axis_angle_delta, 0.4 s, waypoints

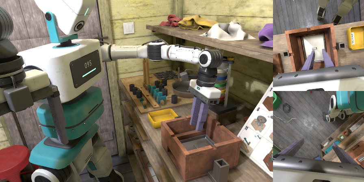R 240 -400 1137, 0 0 -100, 34 94 0, 128. L 552 45 965, -13 -9 -99, -54 84 0, 33. Base. Camera 557 -631 1403, -30 87 -40, 95 30 -7

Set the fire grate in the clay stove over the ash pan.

right position: 0.0 0.0 0.0; rotation: -0.91 0.41 0.02 0.1
left position: -4.0 12.4 7.6; rotation: 0.64 -0.77 -0.01 10.2
base: 0.0 0.0 0.0
